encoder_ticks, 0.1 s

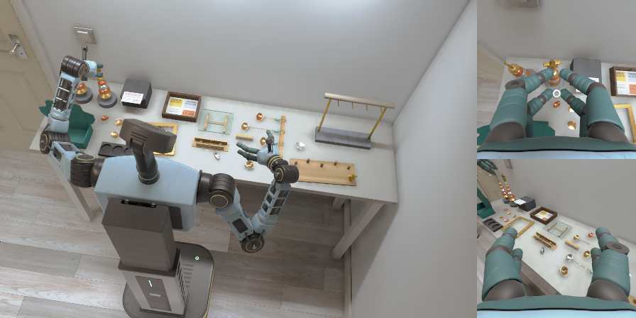R joints -16 22 68 144 -76 93 -116, 332 -330 273, 76 56 -34, 59 -81 0, 112, tips 19 -66 131, 19 66 131, -19 66 131, -19 -66 131. L joints 47 47 -9 101 46 -98 107, 589 383 269, 66 3 -75, 5 -100 1, 8, tips 19 12 131, 19 -12 131, -19 -12 131, -19 13 131. Torso joints 695. Base. Camera -598 -300 1608, 53 1 -85, 13 -99 6
1868,2302,2826,3682,1179,3101,724,112,19,-66,131,19,66,131,-19,66,131,-19,-66,131,2588,2583,1941,3201,2574,938,3266,8,19,12,131,19,-12,131,-19,-12,131,-19,13,131,695,0,0,2048

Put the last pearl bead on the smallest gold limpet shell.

1868,2302,2825,3682,1179,3101,725,112,19,-66,131,19,66,131,-19,66,131,-19,-66,131,2659,2584,1918,3042,2526,977,3219,8,19,12,131,19,-12,132,-19,0,127,-19,1,126,695,0,0,2048
